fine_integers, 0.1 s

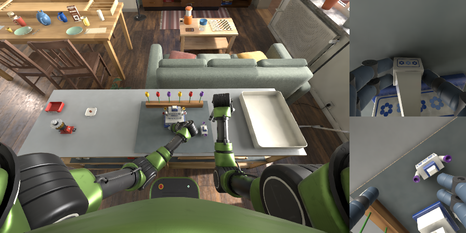R 540 -261 991, 0 0 -100, -87 50 0, 76, tips 0 -47 146, 12 46 146, -12 46 147. L 495 -12 832, 29 4 -96, 20 98 10, 35, tips 0 26 145, 12 -27 147, -12 -25 147. Base. Head 0 60. Camera 100 -2 1734, 49 0 -87, 0 -100 0
53958,-26052,99102,15775,-27163,44,7620,0,-4728,14557,1152,4596,14646,-1151,4608,14660,49482,-1175,83217,3066,28310,981,3489,0,2573,14528,1152,-2718,14662,-1151,-2533,14700,0,0,0,-23,10524

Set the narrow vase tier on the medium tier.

53962,-26037,99118,15776,-27164,46,7635,0,-4754,14556,1152,4562,14642,-1151,4643,14660,49480,-1135,83156,3077,28301,1017,3295,0,2703,14523,1151,-2221,14663,-1151,-2454,14691,5,3,1,-25,10518
